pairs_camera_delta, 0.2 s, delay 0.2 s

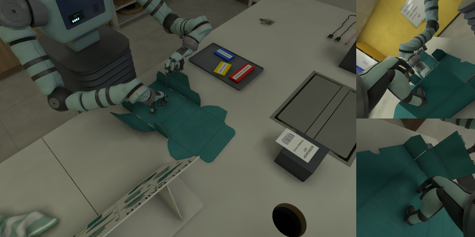R -79 -45 950, 9 66 75, 65 -61 45, 24, tips 13 14 90, 14 64 90, 5 37 61. L -19 -179 890, -19 79 58, 62 -36 70, 27, tips 13 -12 90, 13 -67 92, 5 -37 63. Base. Camera 1470, -3 -61 -79

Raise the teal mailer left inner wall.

R: position x=+0 y=+8 z=+9 rotation rx=+0.4 ry=+0.0 rz=+0.0 grip=+3 thumb thumb_x=+0 thumb_y=-1 thumb_z=+1 index index_x=-1 index_y=+2 index_z=+2 middle middle_x=+0 middle_y=+0 middle_z=+0 | L: position x=-11 y=-37 z=+11 rotation rx=+9.8 ry=+7.6 rz=-7.0 grip=-3 thumb thumb_x=+0 thumb_y=-1 thumb_z=+0 index index_x=+1 index_y=+6 index_z=+0 middle middle_x=+0 middle_y=+0 middle_z=-1 | base forward=+0 left=+0 turn_left=+0.0
